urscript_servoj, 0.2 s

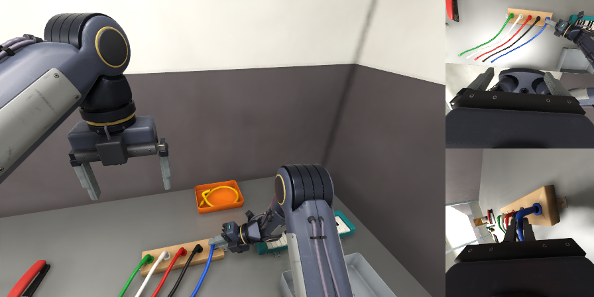R joints -6 53 -25 102 -94 -54 117, 526 -91 932, 30 77 -56, -17 -53 -83, 14. L joints -41 19 1 59 -17 115 37, 370 75 1377, 0 0 -100, 0 -100 0, 110. Torso joints 592. Base. Camera 61 -20 1628, 83 -19 -53, -22 -98 0
servoj([-0.1114, 0.9315, -0.4383, 1.7811, -1.6443, -0.9442, 2.0492]) # right
rq_move(223) # right
servoj([-0.7199, 0.3244, 0.0177, 1.0328, -0.2908, 2.0085, 0.6430]) # left
rq_move(0) # left
set_torso([0.592])
set_base([0.000, 0.000, 0.0000])

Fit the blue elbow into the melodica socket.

servoj([-0.1302, 0.9225, -0.4669, 1.7349, -1.7555, -0.9908, 2.1445]) # right
rq_move(255) # right
set_base([0.000, 0.000, -0.0003])
